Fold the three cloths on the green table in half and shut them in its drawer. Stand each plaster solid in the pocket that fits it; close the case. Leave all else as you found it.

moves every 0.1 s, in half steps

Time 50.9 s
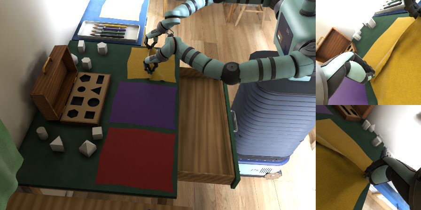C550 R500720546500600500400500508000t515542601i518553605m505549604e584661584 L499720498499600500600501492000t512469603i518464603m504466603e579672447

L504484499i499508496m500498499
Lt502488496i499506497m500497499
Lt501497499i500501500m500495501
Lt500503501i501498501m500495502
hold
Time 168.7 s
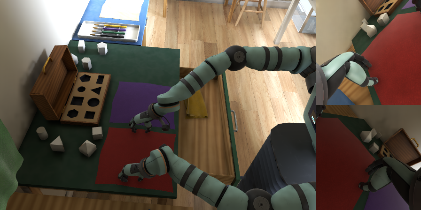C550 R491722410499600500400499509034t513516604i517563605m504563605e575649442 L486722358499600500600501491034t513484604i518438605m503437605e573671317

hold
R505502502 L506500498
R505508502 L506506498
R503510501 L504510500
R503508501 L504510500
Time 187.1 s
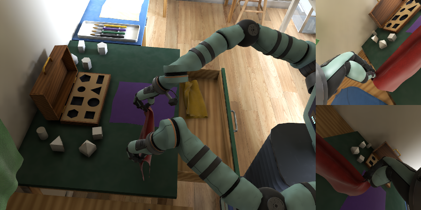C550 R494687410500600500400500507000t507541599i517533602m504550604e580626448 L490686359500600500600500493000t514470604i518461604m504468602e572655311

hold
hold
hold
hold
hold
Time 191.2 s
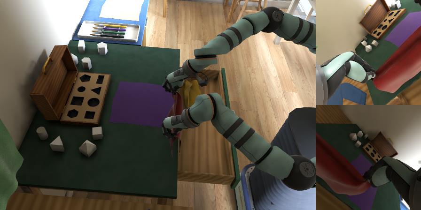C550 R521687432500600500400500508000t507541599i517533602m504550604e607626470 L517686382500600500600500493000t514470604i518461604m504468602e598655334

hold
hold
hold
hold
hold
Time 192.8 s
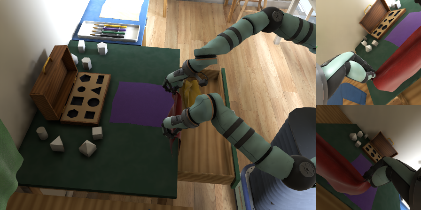C550 R521687432500600500400500508000t507541599i517533602m504550604e607626470 L517686382500600500600500493000t514470604i518461604m504468602e598655334

R517496504 L515496501
R530496506 L530498501
R546496508499500498500 L548496503499500498500
R561496509 L562496504
R576496509500498496500 L578498507500498496500
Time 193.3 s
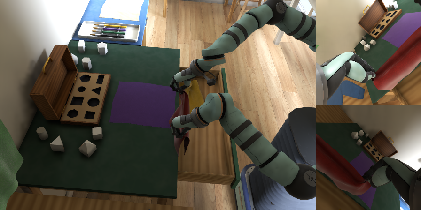C550 R530687433501600499400501508000t507541599i517533602m504550604e610620476 L526686383500600500600500493000t514470604i518461604m504468602e600656327

R585498510 L588500505
R590500511500498496500 L589500504499500496500
R590500506 L591500502500500494500
R589500504500500494500 L590502500499500492500
R591500502501500491500 L591502497499500492500
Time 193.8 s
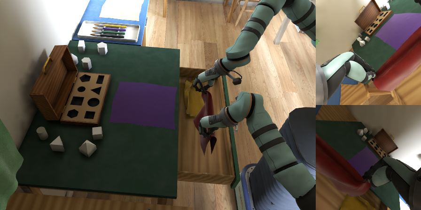C550 R553687435504600499400504506000t507541599i517533602m504550604e618610486 L550687384504600500600496494000t514470604i518461604m504468602e604655316

R592502499500500489500 L590502495498500490500
R591502497499500487500 L590504493498500488500
R590504495499500487500 L590504493498500488500
R590506495499500487500 L589506492499500487500
R588508496499498487500 L587508492499500487500
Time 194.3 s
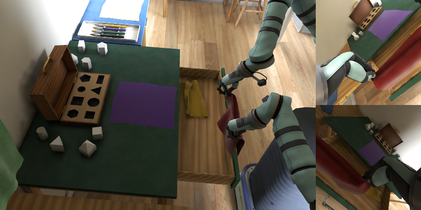C550 R578689434513599499401513506000t507541599i517533602m504550604e624604491 L575689383513599500599487494000t514470604i518461604m504468602e608650308

R584512496499498487500e512488504 L585510493498500488500
R576514497500500489500i496480485 L576514492498500488500
R568516498500500489500 L566518494499500487500
R555526498499500487500 L554524496499500487500
R543534501498500490500 L542532497498500488500
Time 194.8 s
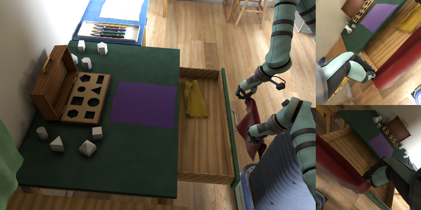C550 R597694433523597499403523506000t507541599i517533602m504550604e626603491 L594694382522597499597478494000t514470604i518461604m504468602e610648306

R524538501500500494500 L523540498
R505540502 L504540499
R490538502 L489538500
R478536504 L478536500
R465526505 L466526500e501540502
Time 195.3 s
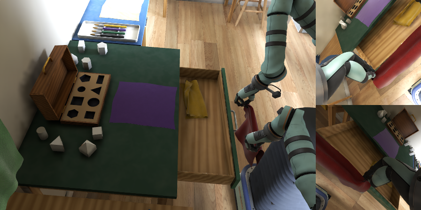C550 R597705433526597499404526506000t507541599i517533602m504550604e619609489 L594705382526597498596474494000t514470604i518461604m504468602e610655306

R455516506 L454516503
R449514507 L449514502
R449516507 L450516504
R453522505 L452522503
R457528506499500503500 L456528502
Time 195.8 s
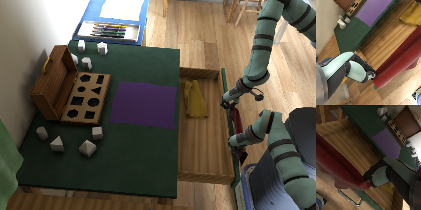C550 R583711434526596499404526506000t507541599i517533602m504550604e615615487 L580711383526597498596474494000t514470604i518461604m504468602e609662309

R462532506 L460534501
R464536505 L464536501501500504500
R465538505 L468538500
R472538504501500504500 L470540501
R480532503 L478532500499500503500
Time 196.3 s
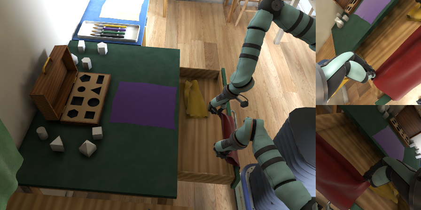C550 R573722434525597499403525506000t507541599i517533602m504550604e610625485 L570722383525597499597475494000t514470604i518461604m504468602e608671312

R486522503 L487520501
L496510500
R501500504
hold
hold
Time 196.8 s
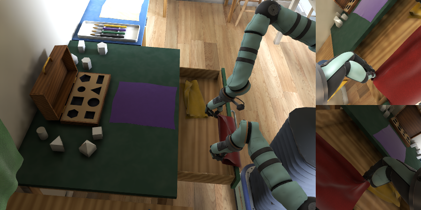C550 R571725434524597499403524506000t507541599i517533602m504550604e609627484 L568725383524597499597476495000t514470604i518461605m504468602e608673313

hold
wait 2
R495506504 L496504500
R489514504 L487514501
R480522503499500503500 L479524502
R474530504 L472530500499502503500
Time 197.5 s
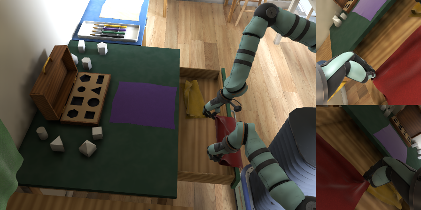C550 R568728434524597499403524506000t507541599i517533602m504550604e607631483 L565728383524597499597476495000t514470604i518461605m504468602e608675314

R472534504 L470534501
R470534505 L470534501501500502500
R470532505501498504500 L472532500501500504500
R472530504 L472532500500500504500
R476530505500500504500 L475530501500500504500
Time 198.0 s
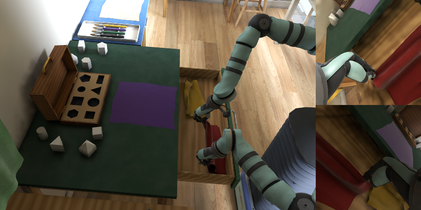C550 R559738435523597499403523506000t507541599i517533602m504550604e605640480 L556738384523597499597477494000t514470604i518461605m504468602e608681319

R476528505 L477528500500500504500
R476526505500500504500 L477526500500500504500
R476524505500500506500 L476524499500500504500
R480518503 L478518500500500504500
R482512503500500504500 L480512499500500504500
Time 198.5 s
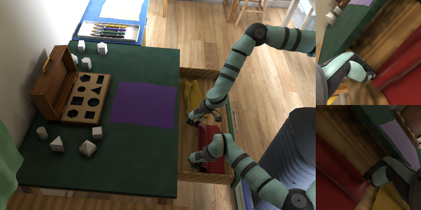C550 R552746435519598499402519506000t507541599i517533602m504550604e603648477 L549746384519598499598480494000t514470604i518461605m504468602e608684324

R484508504 L483508500501500504500
R487504505 L485504499
R493500503501500502500 L493500498499500503500
R499498503
L502498499
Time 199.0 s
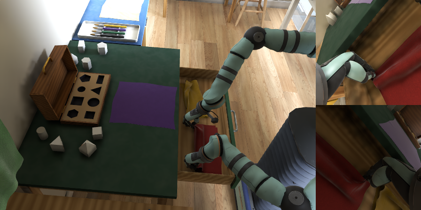C550 R549748436518598499402518506000t507541599i517533602m504550604e603651476 L546747385517598499598482494000t514470604i518461605m504468602e607685326

hold
Rt510526483 Lt505461476i495527481
R501498504501500504500t509518490i498489492m500492496 L501498497501500502500t503469484i497518489m500500498
R501498502500500506500t506497502i500507501m499500500 L499498498500500506500t500490496i499497499m499486502
R501496502500500506500t505482505i502522504m499506501 L500498500500500506500t499506500i500485500m499477503
R501496504500500506500t506479505i501521503m499506501 L502498499500500506500t498510501i499483500
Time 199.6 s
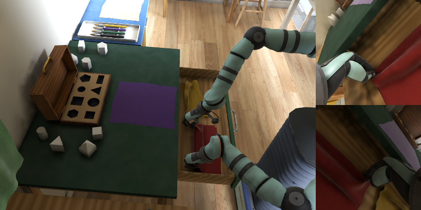C550 R548748436514599499401514506000t507541599i517537602m503553605e603651476 L545748385515599499599485494000t515467603i518455605m504458603e608686325

R501498502500498506500t508476506i500525503m500506501 L500496500500500506500t497514502i499485500m500480502
Rt505486502i499514500m500502500 L500496500500502506500t499508501i500493500m500492500
R500498500500500504500t501497500i500504500 Lt500502500i500499500m500498500
R500498500500500506500t499502500i500498501 L501498502500500504500
R501498502500500506500i500497501 L501498502500500506500
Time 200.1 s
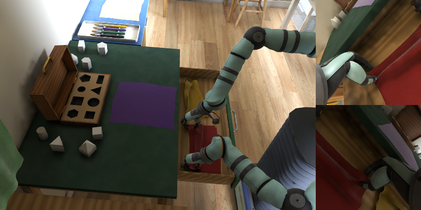C550 R548748436509600499401509506025t514520605i518559605m503557605e603651476 L545748384510600499599490494023t513479604i517443605m503443605e608687325

R503498501500500506500t499502500i500498500 L500498500500500506500
hold
hold
L503496501
hold
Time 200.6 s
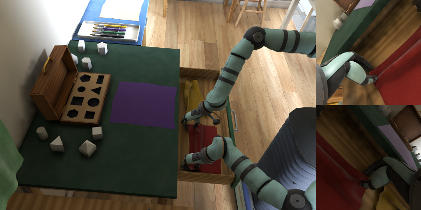C550 R547748436507600499400507506022t513522605i518557605m503557605e603651477 L544748385507600499600493494023t513478604i517443605m503443605e609687324

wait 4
R501496502
hold
hold
hold
R503486501 L502486499
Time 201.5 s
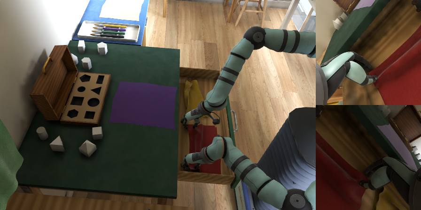C550 R547748436507600499400507506022t513522605i518557605m503557605e603651477 L544748385507600499600493494023t513478604i517443605m503443605e609687324

R504476500 L504474499501500502500
R504470499501500502500 L504468500
R504466499 L504466500501500502500
R506464500 L506464500
R509460501 L509460501
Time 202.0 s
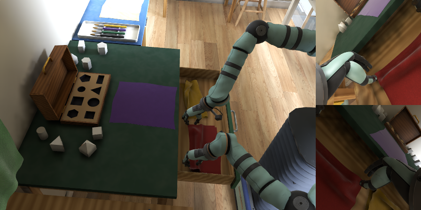C550 R548739436506600500400506506022t513522605i518557605m503557605e604645478 L545739384505600500600495494023t513478604i517443605m503443605e608684322

R515452501499500498500 L515452501499500496500
R522446500500500496500 L521446498500500494500
R527442498500500494500 L527442498500500494500
R533442498500500494500e513450506 L532442499500500494500
R538440498500500494500 L535440497500500494500
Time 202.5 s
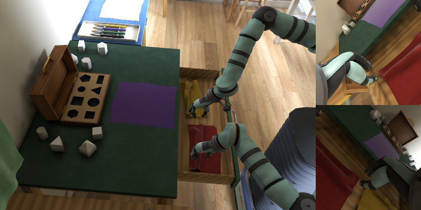C550 R555725436510600499401510506022t513522605i518557605m503557605e607632481 L552725384510599500599490494023t513478604i517443605m503443605e608677317

R540440498 L540440498
R540446498500500496500 L540446499499500496500
R538456498500500494500 L538454498498500494500
R530468499 L529468497
R519480499 L519478499
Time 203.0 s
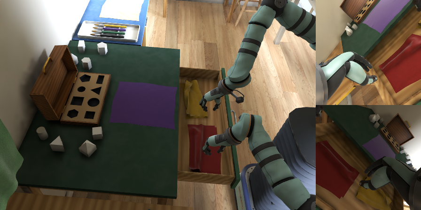C550 R564713435513599499401513506022t513522605i518557605m503557605e612620485 L561713383513599499599487494023t513478604i517443605m503443605e607670313

R508488499
L504494500
hold
hold
R504498500 B500499500
B505493500
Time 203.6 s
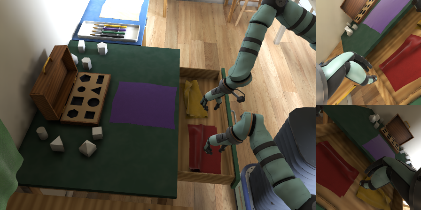C550 R564713435513599499401513506022t513522605i518557605m503557605e612619485 L562712383513599499599486494023t513478604i517443605m503443605e607669313

B513483499
B521471498
L494502513499500498500 B527462497
B531456497
L501496504 B533454497
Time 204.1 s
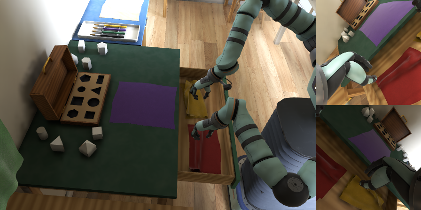C550 R553713454514599499401514507022t513522605i518557605m503557605e601620503 L550713402514599499599486493023t513478604i517443605m503443605e595669332

B532456498
B528462498
B521471498
B513481498
B505493499
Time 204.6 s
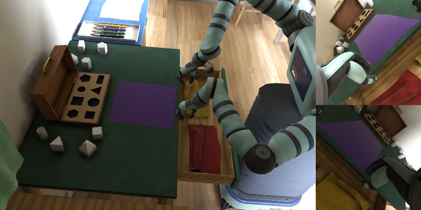C550 R541713475514599498401514507022t513522605i518557605m503557605e590619523 L537713423514599498599486492023t513478604i517443605m503443605e582669351

hold
hold
hold
hold
hold
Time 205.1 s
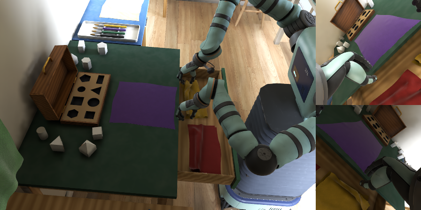C550 R541713474513599499401513507022t513522605i518557605m503557605e590620523 L537713422514599499599486492023t513478604i517443605m503443605e582669351

hold
hold
R504494499t500499500i500501500m500501500 L504494499t500501500i500499500m500499500
R496486501t500494500i500506500m500506500 L496486500501500502500t500506500i500494500m500494500
R488476502501500502500 L487476501
